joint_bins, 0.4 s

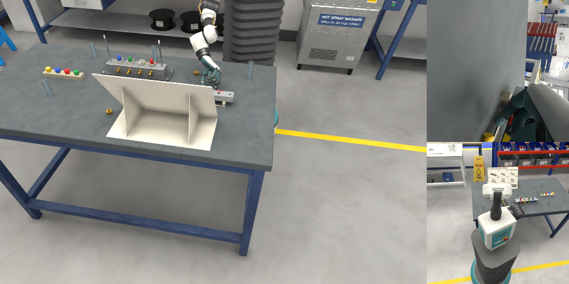R joints 21 20 72 46 -43 -101, 613 -375 879, 67 -39 -64, 44 90 -9, 22, tips 15 21 124, 15 73 126, 7 43 75, -10 40 66, -21 39 59. Torso joints 448. Base. Camera 1728 -549 1663, -69 12 -71, 17 99 1

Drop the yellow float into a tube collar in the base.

149 125 91 140 135 104 59 128 128 128 128 128 128 128 128 128 128 128 128 128 128 128 128 128 128 128
